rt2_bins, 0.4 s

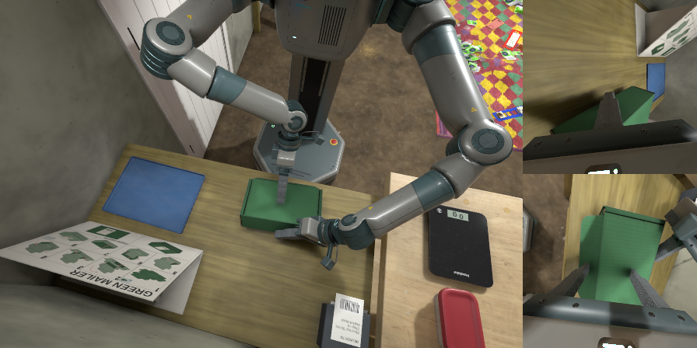R 578 37 86, 45 7 -89, 88 13 46, 97. L 717 71 56, 11 -70 -71, 9 -70 71, 0. Base. Camera 897 99 896, -39 -16 -91, -32 95 -3

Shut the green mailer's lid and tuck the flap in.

0 134 129 130 122 164 127 72 128 128 128 128 128 128 253 128 128 128
